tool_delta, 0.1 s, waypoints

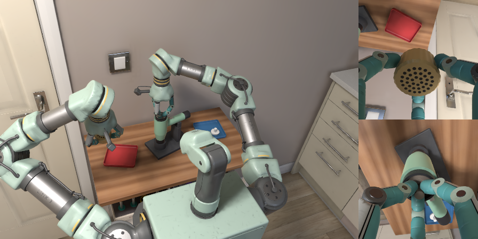R -26 799 948, 0 100 0, 34 0 94, 6, tips 0 -9 146, 10 6 146, -10 5 146. L -204 694 710, -11 91 41, -54 29 -79, 48, tips 0 31 146, 28 -17 146, -28 -16 146. Base. Camera 1821, 4 66 75, 100 -6 0

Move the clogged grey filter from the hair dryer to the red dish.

R500499504500500506494t500512493i483491490m517492489 L500500500500500500485t501479491i474516487m525513489 B500500500
